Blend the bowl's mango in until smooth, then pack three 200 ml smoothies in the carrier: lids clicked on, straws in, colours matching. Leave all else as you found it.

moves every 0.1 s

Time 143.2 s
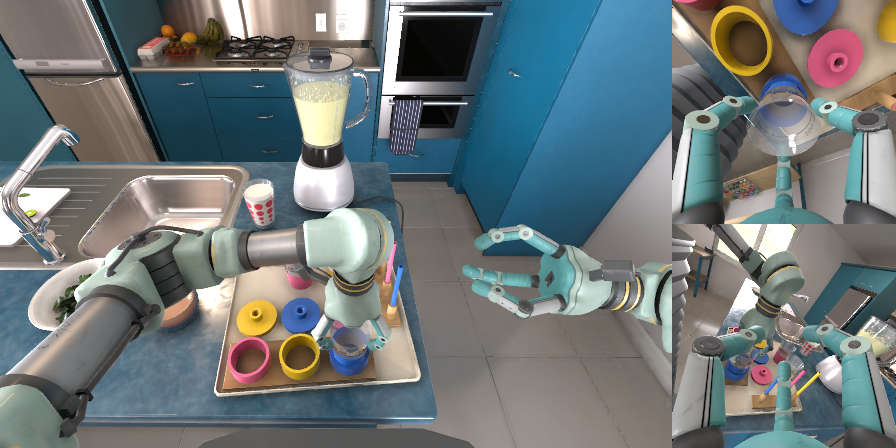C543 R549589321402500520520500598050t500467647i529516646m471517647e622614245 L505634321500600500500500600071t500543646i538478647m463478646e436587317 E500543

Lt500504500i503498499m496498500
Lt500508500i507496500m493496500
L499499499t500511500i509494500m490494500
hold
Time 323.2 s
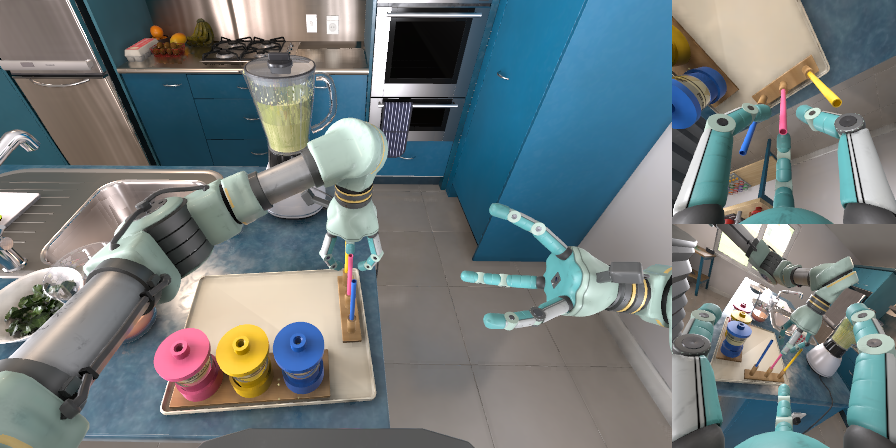C543 R551589320402500520520500598142t500418646i571541647m429541646e623613244 L506619350500600500500500600034t500525647i522487647m478487647e443576320 E500543

Lt500494500i495503500m505503500
Lt500494500i495503500m505503500
Lt500495500i495503500m505503500
Lt500495500i495503500m505503500
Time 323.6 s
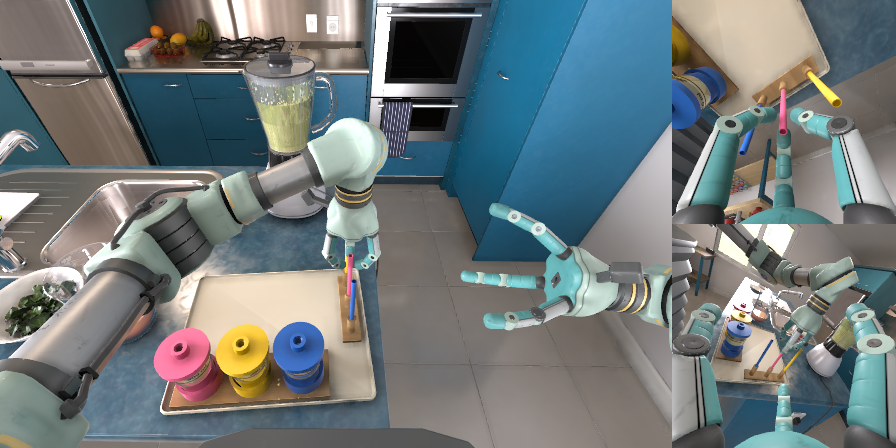C543 R551589320402500520520500598142t500418646i571541647m429541646e623613244 L506619350500600500500500600018t500516647i515491647m485491647e443576320 E500543

Lt500495500i495503500m505503500
Lt500495500i495503500m505503500
Lt500495499i495503499m505503499
Lt500494499i494503499m506503499
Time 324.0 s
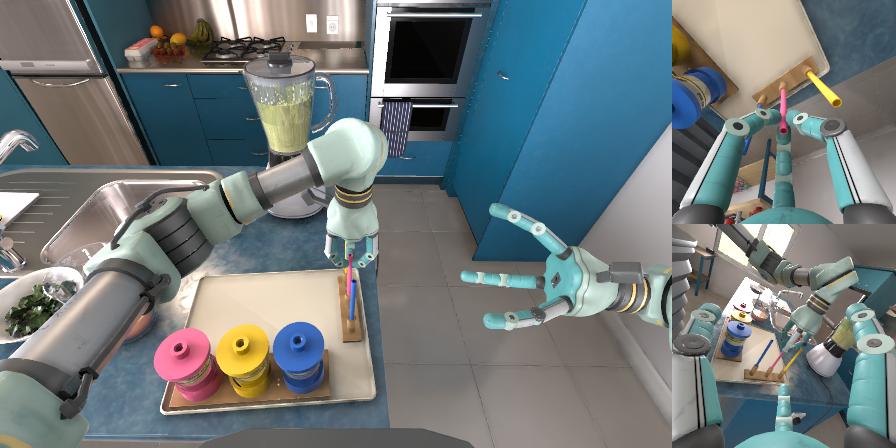C543 R551589320402500520520500598142t500418646i571541647m429541646e623613244 L506619350500600500500500600007t500511647i510494647m490494647e443576320 E500543

Lt500498499i497502498m503502498
Lt500496498i493504496m507504496
Lt500493496i489507493m511507493
Lt500491495i488507492m512507492
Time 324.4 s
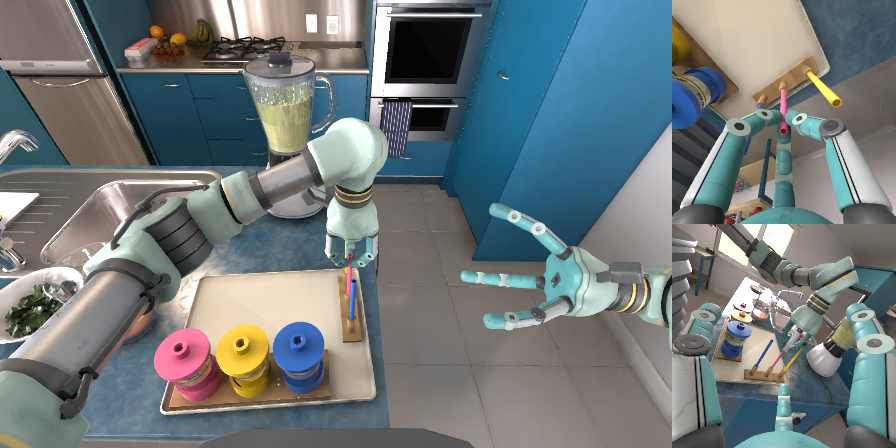C543 R551589320402500520520500598142t500418646i571541647m429541646e623613244 L506619350500600500500500600004t500510647i509495647m491495647e443576320 E500543

L499495498i488506493m512507493
L499488498
L498473499
L498455499
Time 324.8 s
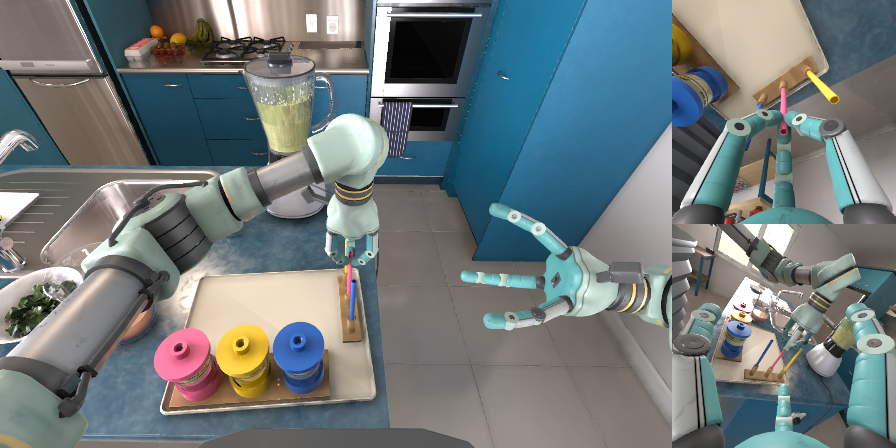C543 R551589320402500520520500598142t500418646i571541647m429541646e623613244 L506617350500600500500500600004t500510646i509495647m491495647e443574321 E500543

L498439499e503453507
L499428498
L497425497
L493427494
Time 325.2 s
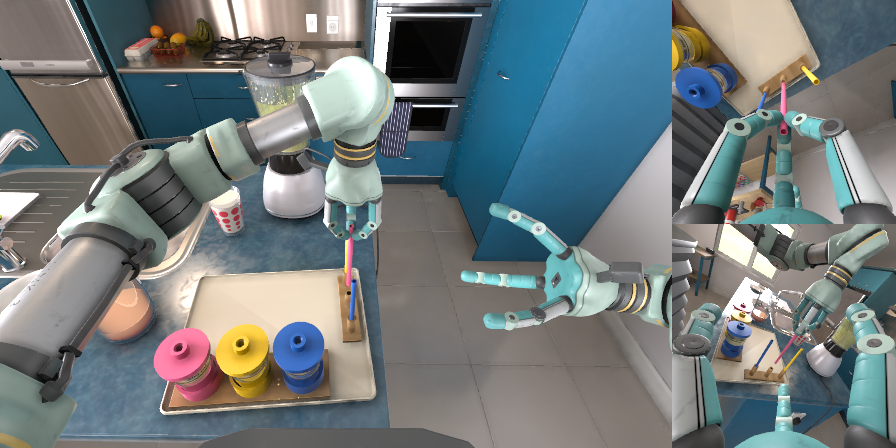C543 R551589320402500520520500598142t500418646i571541647m429541646e623613244 L505597350500600500501500600004t500510646i509495647m491495647e443558323 E500543

L480439487
L462457478
L444475468e439472490
L432488461
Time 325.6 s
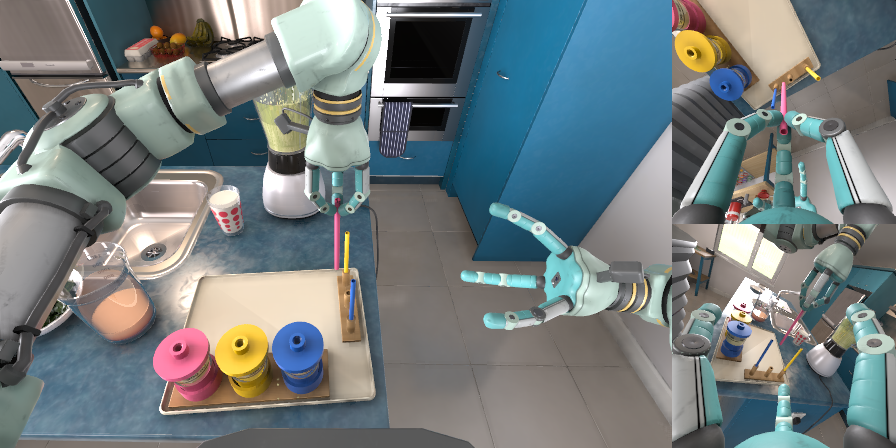C543 R551589320402499520520500598142t500418646i571541647m429541646e623613244 L497582345500600501500499600004t500510646i509495647m491495647e433543321 E500543

L425495457
L423498455499501500500
L422499454
L422500454
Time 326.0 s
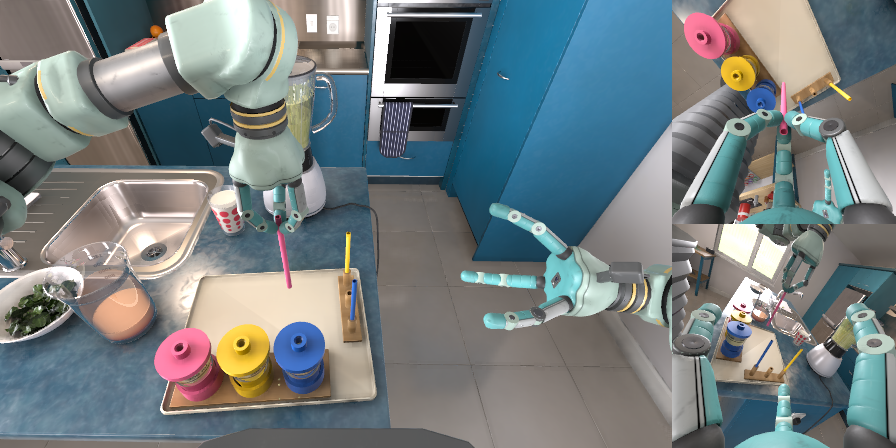C543 R551589320402500520520500598142t500418646i571541647m429541646e624613244 L475581333500600501501499600004t500510646i509495647m491495647e410540314 E500543

L422500454
L422500454
L423500455
L425500456
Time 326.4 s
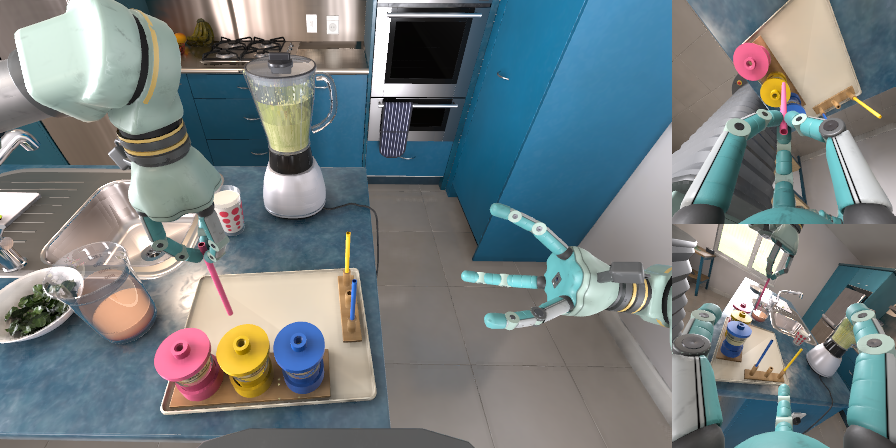C543 R552589320402499520520500598142t500418646i571541647m429541646e623613244 L452581319500600501501499600004t500510646i509495647m491495647e386540300 E500543

L437503463
L457509474
L477511485
hold
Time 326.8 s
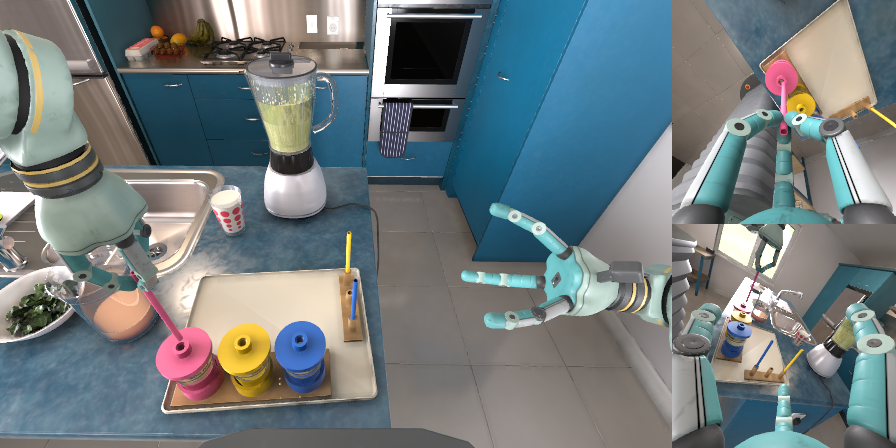C543 R552589321402500520520500598142t500418646i571541647m429541646e624613244 L437583310500600500501500600004t500510646i509495647m491495647e373543286 E500543

hold
hold
hold
L499499498
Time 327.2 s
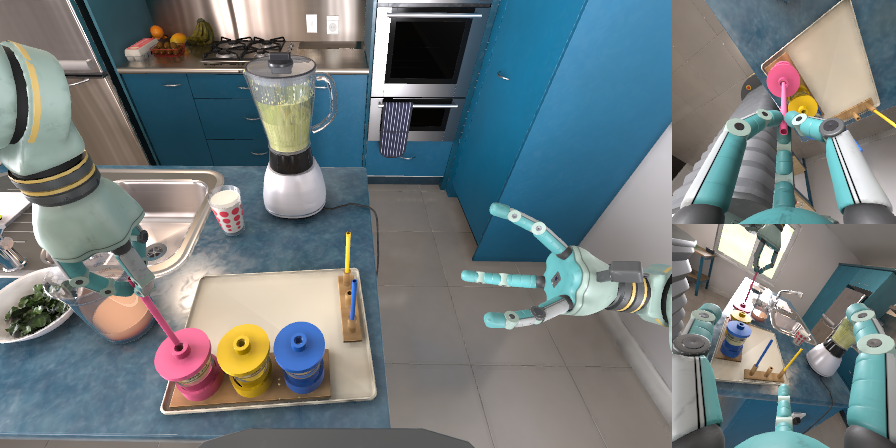C543 R552589321402500520520500598142t500418646i571541647m429541646e623613244 L436584310500600500501500600004t500510646i509495647m491495647e372544285 E500543

hold
hold
L501500498
L502502497500499500500
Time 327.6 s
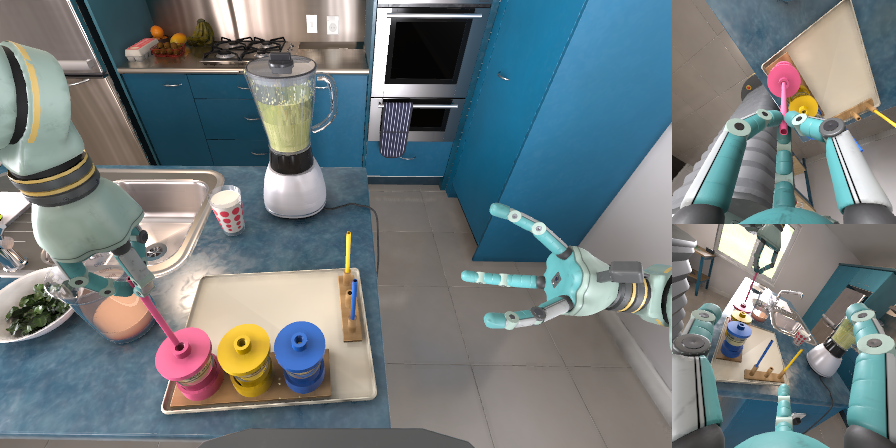C543 R552589321402500520520500598142t500418646i571541647m429541646e624613244 L436584310500600500501500600004t500510646i509495647m491495647e372544285 E500543

L503504496
L502508496
L501512497
L500519498
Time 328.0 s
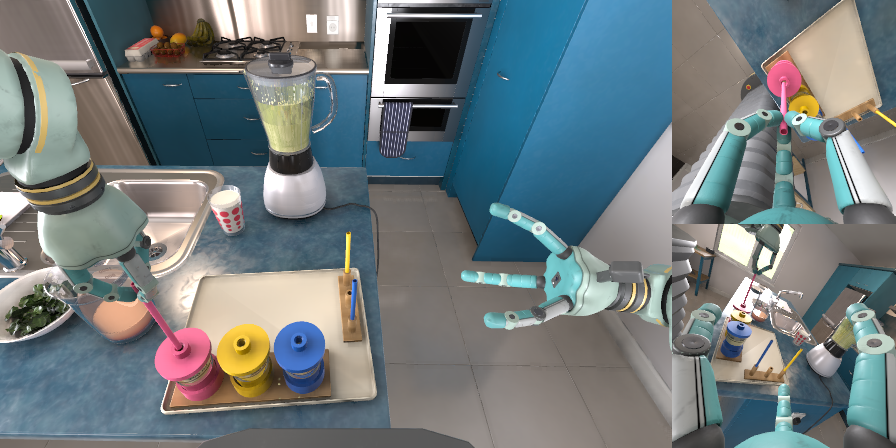C543 R552589321402500520520500598142t500418646i571541647m429541646e624613244 L436586309500600500500500600004t500510646i509495647m491495647e372545286 E500543

L500525498
L499534499
L498542500
L498550500
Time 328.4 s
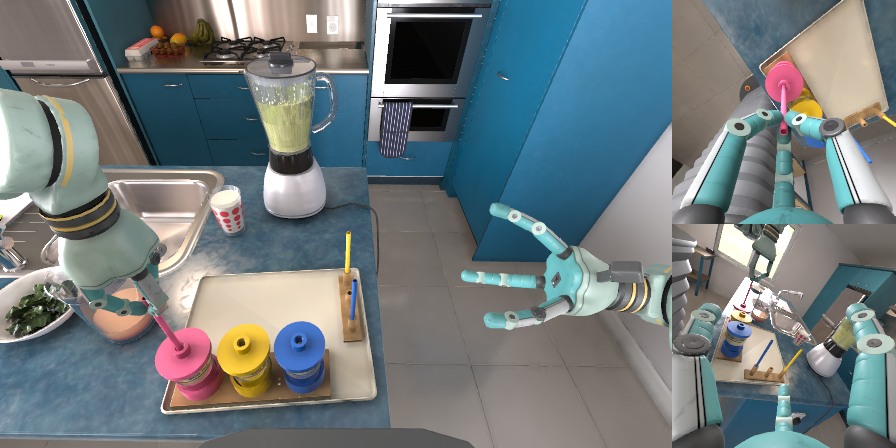C543 R552589321402500520520500598142t500418646i571541647m429541646e624613244 L436596309500600500500500600004t500510646i509495647m491495647e372552286 E500543

L497554500
L498551500
L498542500501500500500
L499530499
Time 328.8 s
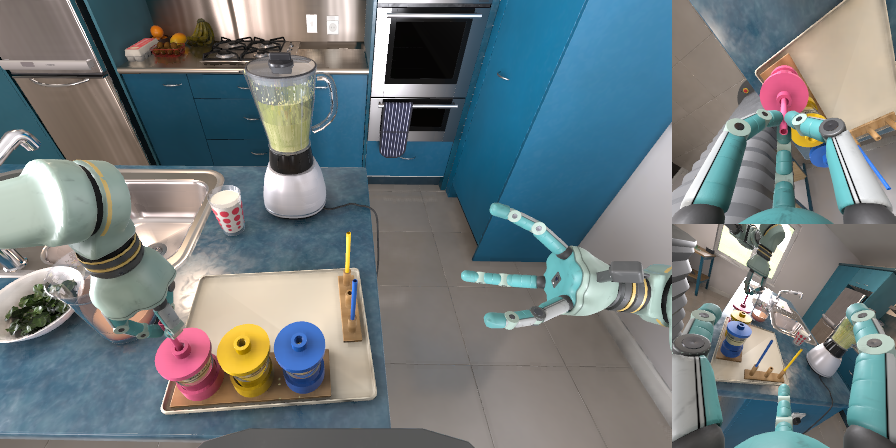C543 R552589320402500520520500598142t500418646i571541647m429541646e624613244 L436612309500600499500501600004t500510646i509495647m491495647e371563284 E500543

L499518499
L500510499
hold
hold
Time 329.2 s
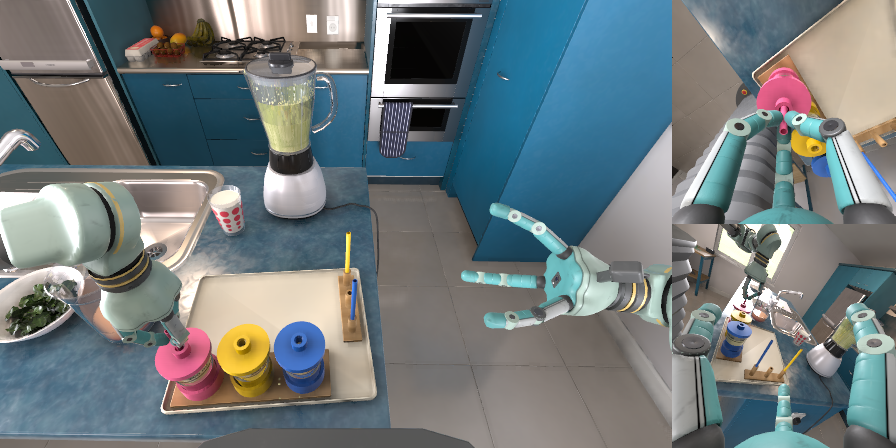C543 R552589320402500520520500598142t500418646i571541647m429541646e624613244 L436617309500600500500500600004t500510646i509495647m491495647e371567283 E500543

hold
hold
Lt500494497i492504496m509504495
Lt500498499i497501499m503502499
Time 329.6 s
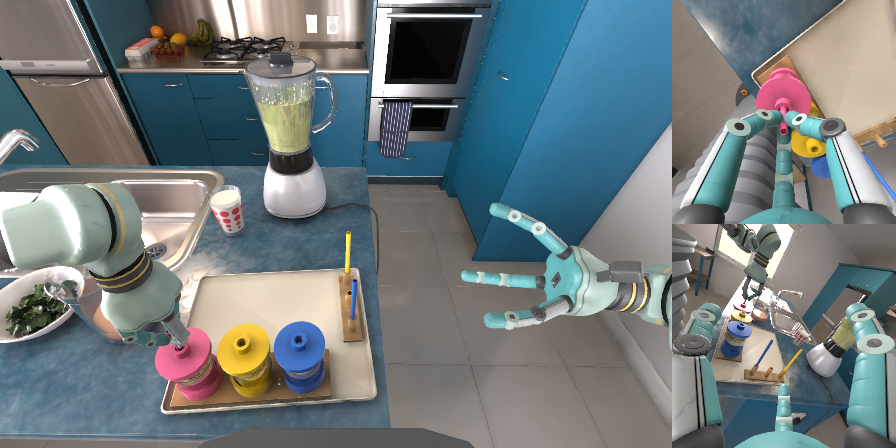C543 R552589321402500520520500598142t500418646i571541647m429541646e624613244 L436617310500600500500500600004t500510646i509495647m491495647e371567283 E500543

Lt500501500i501500500m499500500
Lt500502500i502499500m498499500
Lt500503500i503499500m497498500
Lt500504500i503498500m496498500
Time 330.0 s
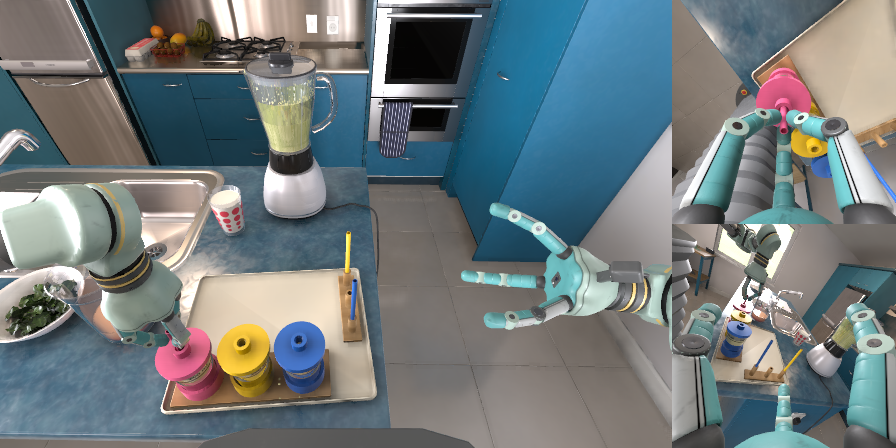C543 R552589321402500520520500598142t500418646i571541647m429541646e624613244 L436617310500600500500500600009t500512647i511494647m489494647e371567283 E500543

Lt500512500i510494500m490494500
Lt500512500i510494500m490494500
Lt500509500
hold
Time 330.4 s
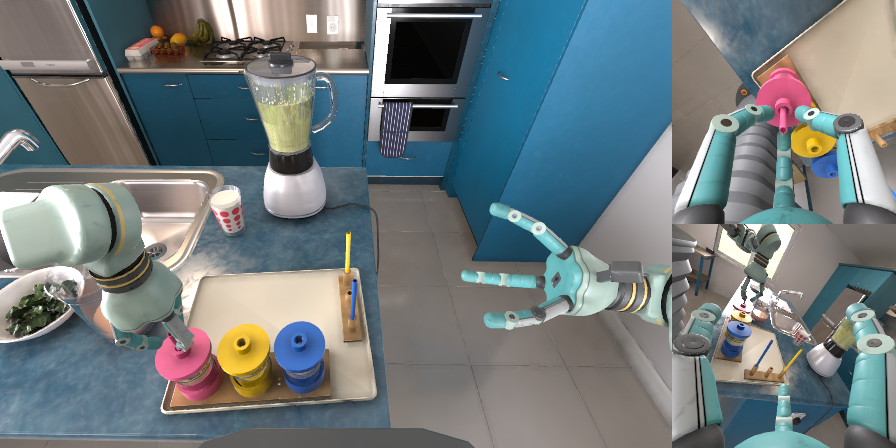C543 R552589321402500520520500598142t500418646i571541647m429541646e624613244 L436617310500600500500500600029t500523647i519489647m481489647e371567283 E500543

hold
hold
L499498498
L499493498
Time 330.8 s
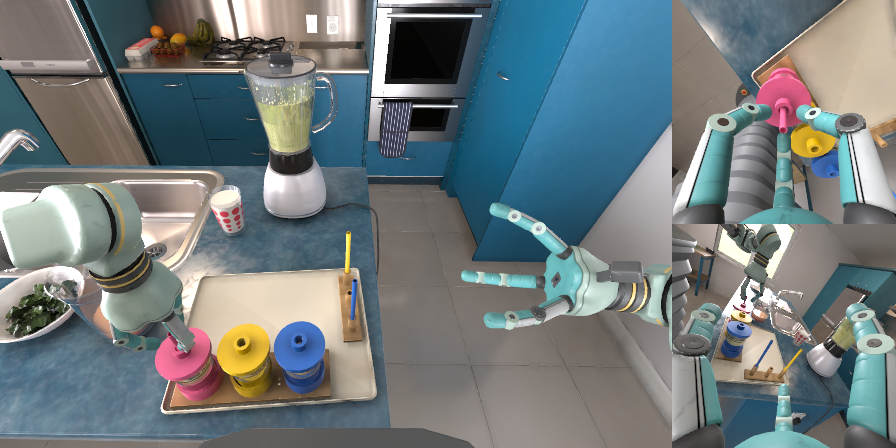C543 R552589321402500520520500598142t500418646i571541647m429541646e624613244 L436617310500600500500500600034t500525647i522488647m478487647e371567283 E500543

L500487499
L503476501
L508468505
L522469516
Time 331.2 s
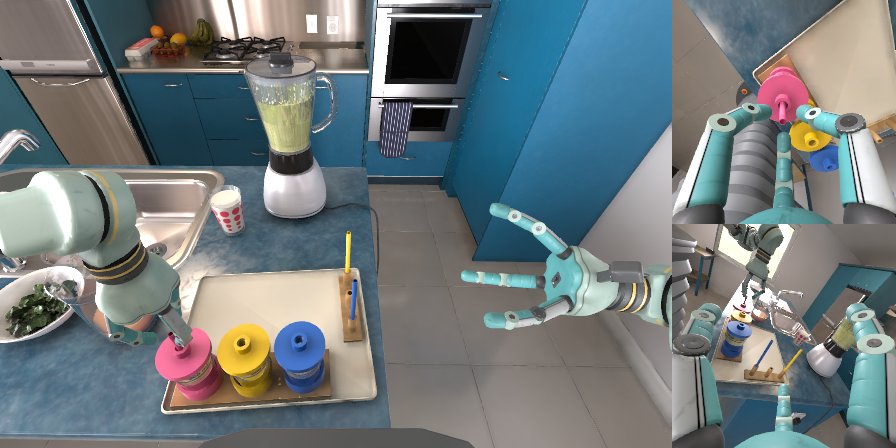C543 R552589321402500520520500598142t500418646i571541647m429541646e624613244 L436613310500600500500500600034t500525647i522488647m478487647e371563285 E500543

L538476529
L552486540
L561493547
L565497550
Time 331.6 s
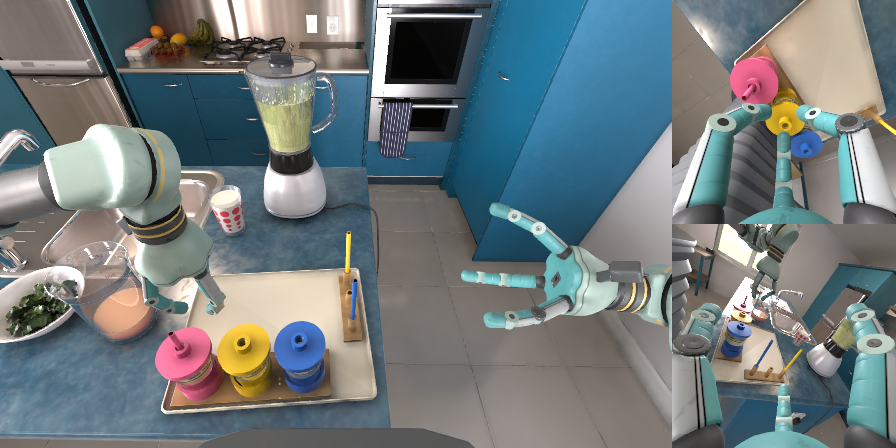C543 R552589321402500520520500598142t500418646i571541647m429541646e624613244 L449606321500600500501500600034t500525647i522488647m478487647e383559299 E500543

L567498551
L567498551
L566498551e572505538
L566498551e576508533
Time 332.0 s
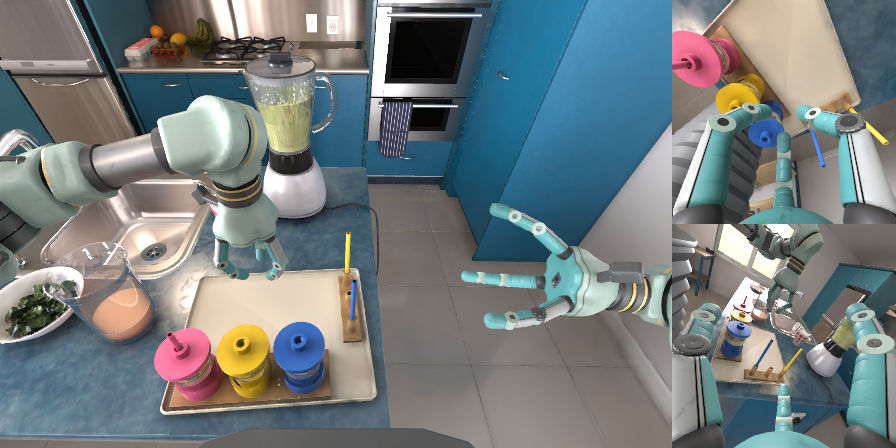C543 R551589320402500520520500598142t500418646i571541647m429541646e623613244 L469606336500600499500501600034t500525647i522488647m478487647e404558313 E500543

L566499551
L566499551
L565499551
L562500549
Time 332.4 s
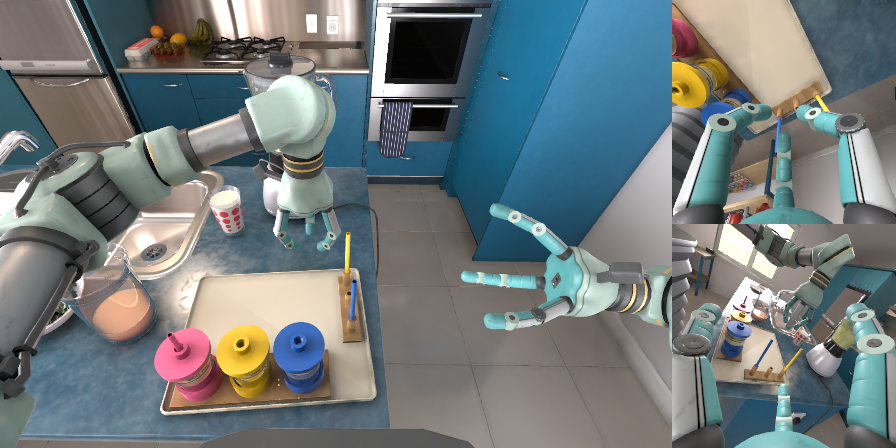C543 R551589320402500520520500598142t500418646i571541647m429541646e623613243 L489606353499600499500501600034t500525647i522488647m478487647e428560321 E500543

L556502544
L540508531
L523514517
L508513506
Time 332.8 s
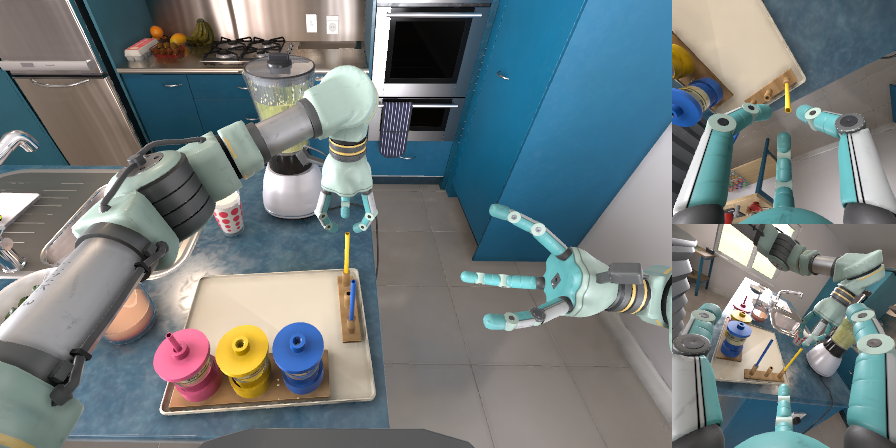C543 R551589320402499520520500598142t500418646i571541647m429541646e623613243 L503607364500600499500501600034t500525647i522488647m478487647e448561322 E500543

hold
hold
hold
hold
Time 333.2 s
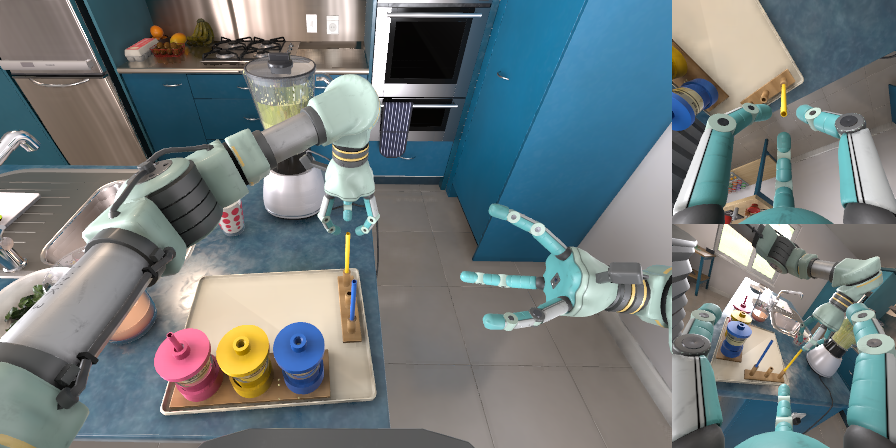C543 R551589320402500520520500598142t500418646i571541647m429541646e623613244 L505610365500600500500500600034t500525647i522488647m478487647e449563322 E500543

hold
L499504499
L499511499
L498519499
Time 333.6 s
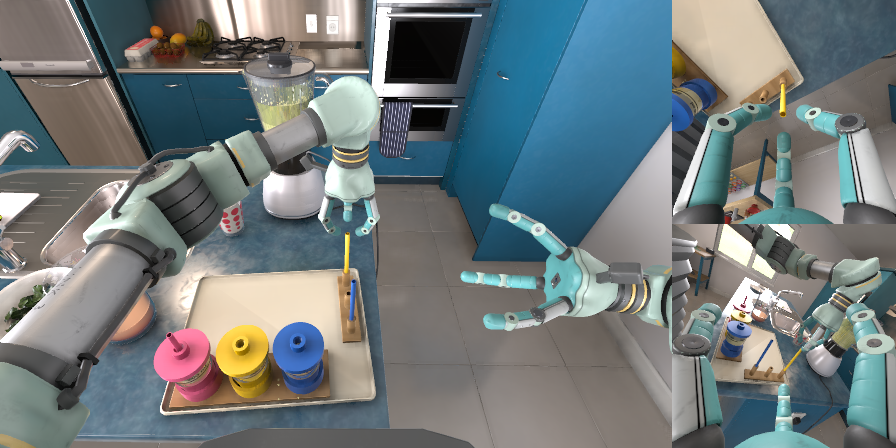C543 R551589320402499520520500598142t500418646i571541647m429541646e623613243 L505611365500600500500500600034t500525647i522488647m478487647e449564322 E500543

L498523498
L498520498
L499515498
L499508499
